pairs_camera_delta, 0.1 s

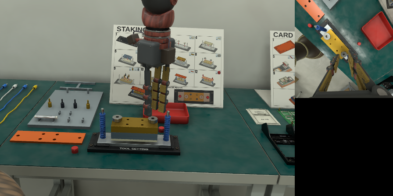R 16 21 778, -4 92 40, 63 -28 72, 31. Camera 1246, 4 -92 -39

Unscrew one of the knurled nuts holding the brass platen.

position x=-1 y=+17 z=+8 rotation rx=+0.0 ry=+0.0 rz=-0.1
